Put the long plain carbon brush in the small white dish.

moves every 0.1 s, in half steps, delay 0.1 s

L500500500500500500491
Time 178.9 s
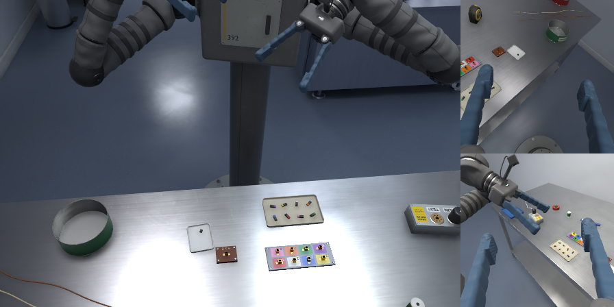C546 R487595456582525449449492414124e394651475 L525623427435557450433489574124e638630450

L499500492500496500500
L497504479500492502483
L488512454499480504500
L480526426501468506491
L470538403503458507500
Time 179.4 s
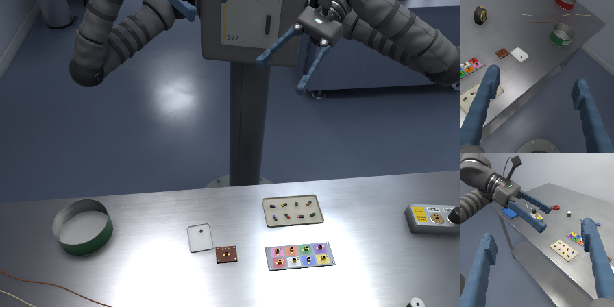C546 R487595456582525449449492414124e394651475 L524624423438556446429488569102e636630449

L463548392503452507492
L459558389505452505500
L455566389508452503491e423484448
L453574390510454501500e424464453
L453578390512456498492e422446454
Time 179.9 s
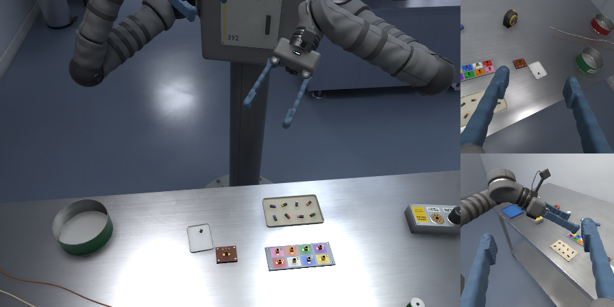C546 R487595456582525449449492414124e394651475 L516635400456558431411483542081e623631439

L455584394515460496500e415450457
L454588398517464492491e409456461
L453592402522466491500e404456464
L455596407526470490492e397452469
L456600411528474488500e395454475
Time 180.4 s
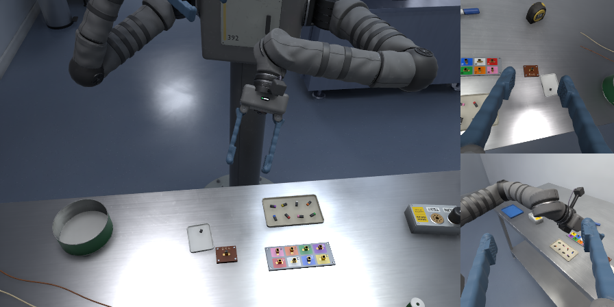C546 R487595456582525449449492414124e394651475 L506653379478568430402483514059e605621430

L460604415530476488500e390472478
L463610420534480487500
L468614427538482485500
L474612440538486485500
L482598457534490487500
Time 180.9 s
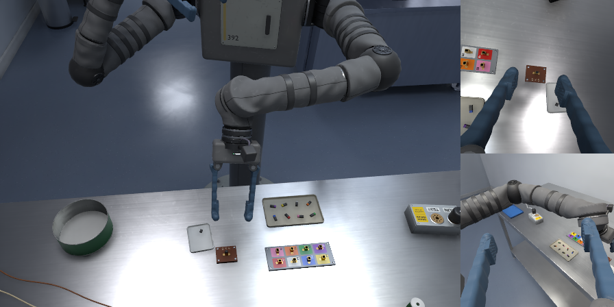C546 R487595456582525449449492414124e394651475 L498676361497585447400493495057e581618426

L490576474525494492500
L496554485517498494500
L499532494
L498516498504500499500
hold
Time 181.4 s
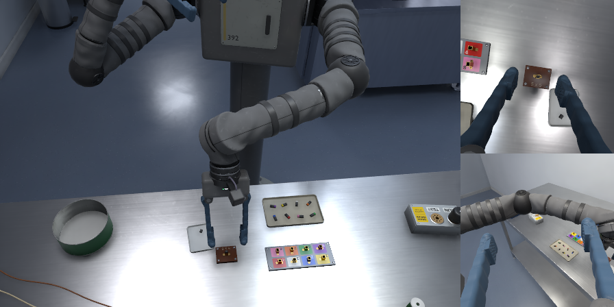C546 R487595456582525449449492414124e394651475 L496689356503592461400500491057e565624426

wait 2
L500500500500500500492
L500504498
L501510496500500500484
L499520494
L497526492500500500487
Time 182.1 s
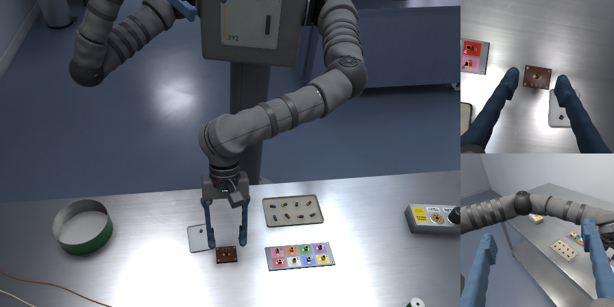C546 R487595456582525449449492414124e394651475 L496690356504592461400500491045e565625426

L497530492
L499528494500500500492
L499526496
L500520498500500500492
L500514498
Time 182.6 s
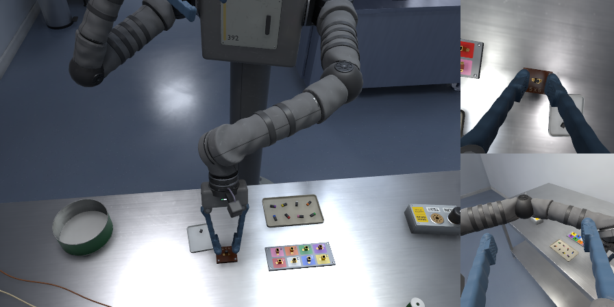C546 R487595456582525449449492414124e394651475 L496696355504592462400500491024e563628426

L500508498
L500506500
hold
hold
L500500500500500500496
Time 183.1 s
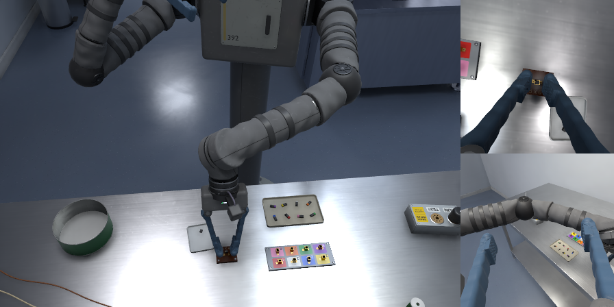C546 R487595456582525449449492414124e394651475 L496698354504592461400500491016e562629426

hold
L500500500500500500484
hold
hold
hold
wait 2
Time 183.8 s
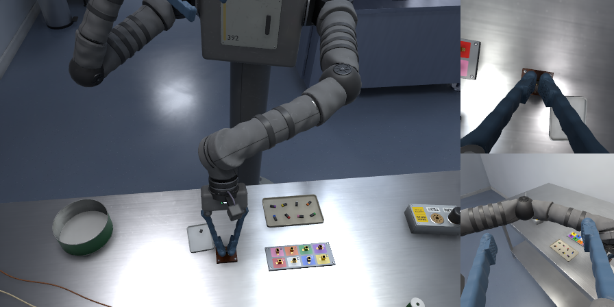C546 R487595456582525449449492414124e394651475 L496698355504592461400500491004e562629426

L500494500
L500488500
L500478500
L500472500
L500468500
L500468500
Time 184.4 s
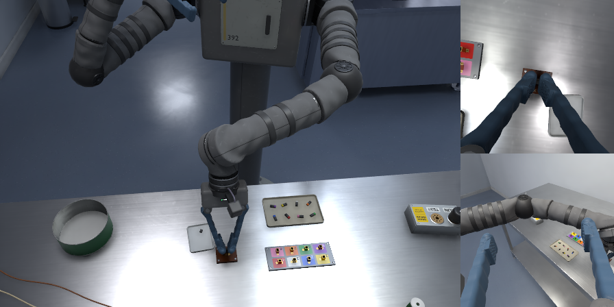C546 R487595456582525449449492414124e394651475 L496694355504592461400500491004e563628426

L500478500
hold
hold
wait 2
L493492505500502500500
L480486513500506500500
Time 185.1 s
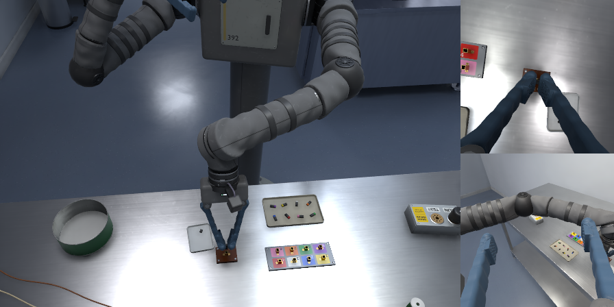C546 R487595456582525449449492414124e394651475 L496691355504592461400500491004e563625426

L455480532500514500500
L433486547500520500500
L424506554500524500500
L428528548500524500500
L448546535500520500500
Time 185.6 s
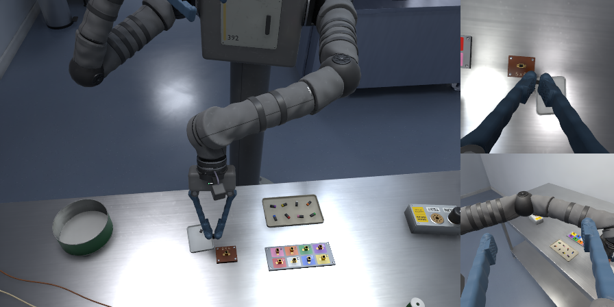C546 R487595456582525449449492414124e394651475 L487688361500592461400500500004e560623427

L469550522500514502500
L484542512500508502500
L493532505
L498520502500502500500
L500512500
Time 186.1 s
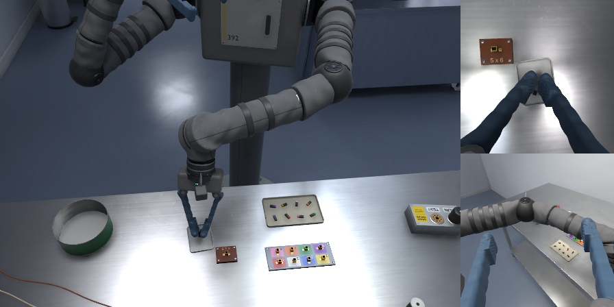C546 R487595456582525449449492414124e394651475 L480697366496592461401500510004e557629427

L500508500
hold
hold
L500500500
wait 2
L500500500500500500510
hold
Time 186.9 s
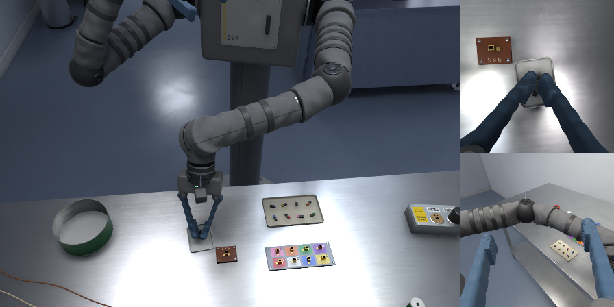C546 R487595456582525449449492414124e394651475 L479699366496592461401500511004e557630427

hold
hold
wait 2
L500492500
L500478502
L501450510500500500512
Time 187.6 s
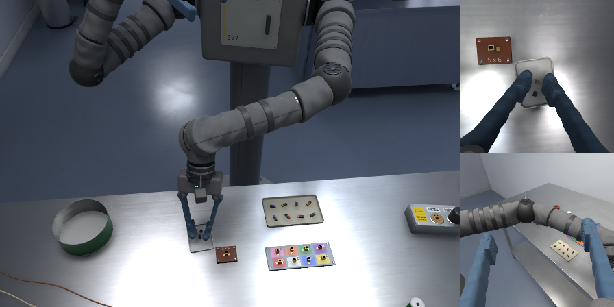C546 R487595456582525449449492414124e394651475 L479699366496592461401500511016e557630427

L502418527
L506394545500500500524
L507388566
L508404570502500500516
L506430559
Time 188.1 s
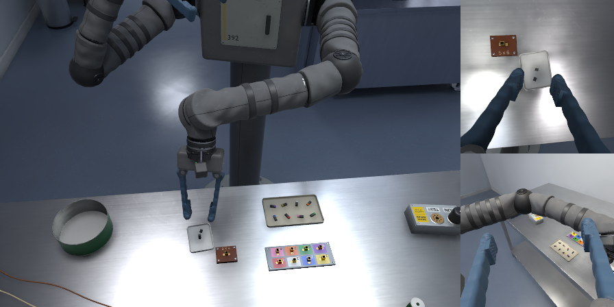C546 R487595456583525449450492414124e394652475 L480682372495592461401500511040e562619426

L504460539
L503482521
hold
hold
hold
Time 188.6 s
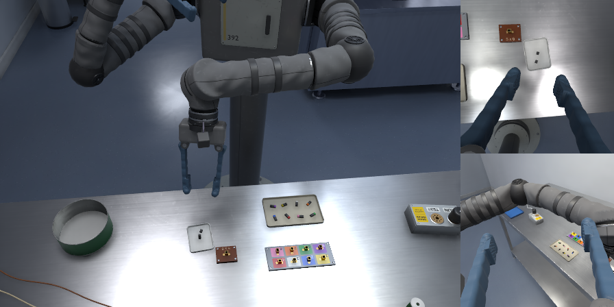C546 R487595456583525449450493414124e394651475 L481673381495592461401500511051e565612427

hold
hold
hold
hold
hold
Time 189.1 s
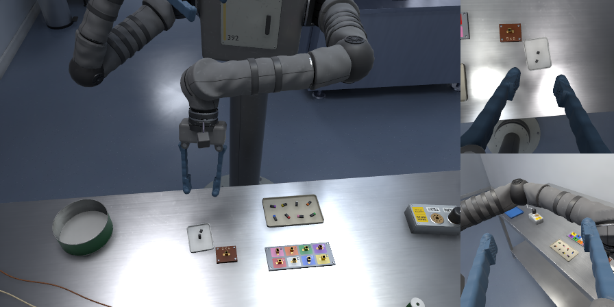C546 R487595456582525449449492414124e394651475 L481673381495592461401500511051e565612427

hold
hold
hold
hold
hold
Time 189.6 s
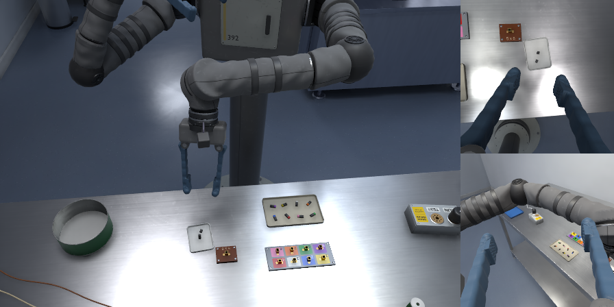C546 R487595456582525449449492414124e394651475 L481673381495592461401500511051e565612427

done
